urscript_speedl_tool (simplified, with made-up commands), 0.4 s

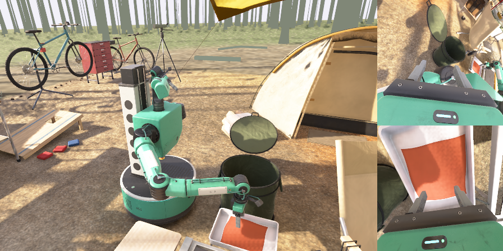R 229 904 889, 4 100 -2, -43 0 -90, 70. L -113 491 1843, 74 62 -26, -1 -37 -93, 70. Camera 1341, -1 40 92, 100 3 0

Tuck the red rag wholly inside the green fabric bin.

right: speedl(in_tool([-0.005, -0.011, 0.148, -0.01, 0.02, 0.00]), a=5)
right: rq_move(93)
left: speedl(in_tool([0.000, 0.000, 0.000, 0.00, 0.00, 0.00]), a=5)
left: rq_move(93)
